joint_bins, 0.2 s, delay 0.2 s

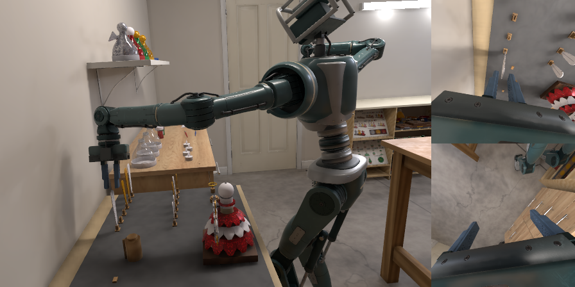R joints 42 119 -24 130 -60 91 -156, 248 -397 1136, 0 0 -100, 0 100 0, 110. L joints 73 72 -73 56 -108 94 -62, 406 663 962, -17 19 -97, -71 -71 -1, 20. Torso joints 432. Base. Camera -394 1105 1306, 62 -74 -26, -77 -63 -5

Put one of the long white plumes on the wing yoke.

128 128 128 128 128 128 128 255 123 128 127 126 130 122 128 47 128 128 128 128
